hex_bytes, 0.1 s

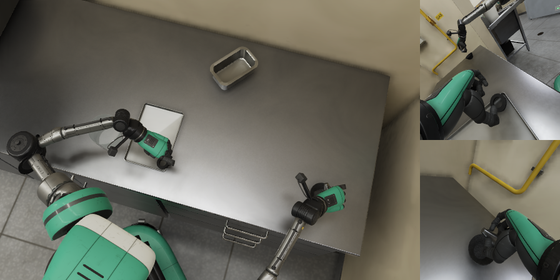R 398 1399 297, 12 93 34, 95 -20 22, 11, tips 18 29 107, 18 63 109, 6 45 63, -10 42 56, -22 42 51. L -171 1430 411, 18 97 -15, -87 23 45, 34, tips 15 -13 110, 15 -81 111, 6 -43 74, -10 -40 66, -22 -39 60. Camera 1481, 0 95 32, 100 0 0

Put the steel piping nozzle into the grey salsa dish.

800800800800800800FFF800800800800800800800800800800800800800800800800800800800800800A46800800800800800800800800800800800800800800800
